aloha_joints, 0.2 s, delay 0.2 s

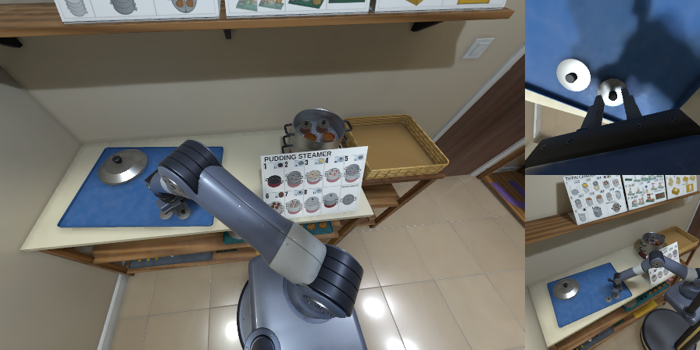R joints -52 71 58 0 51 15, 412 459 819, 0 0 -100, 61 -79 0, 34. Torso joints 577. Base. Head -6 54. Camera 14 148 1592, 58 -6 -81, -10 -99 0
[-0.915, 1.242, 1.010, 0.001, 0.890, 0.254, 0.31, 0.577, 0.000, 0.000, 0.000, -0.101, 0.949]

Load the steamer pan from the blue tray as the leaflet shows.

[-0.915, 1.264, 1.005, 0.001, 0.871, 0.254, 0.31, 0.577, 0.000, 0.000, 0.000, -0.100, 0.949]
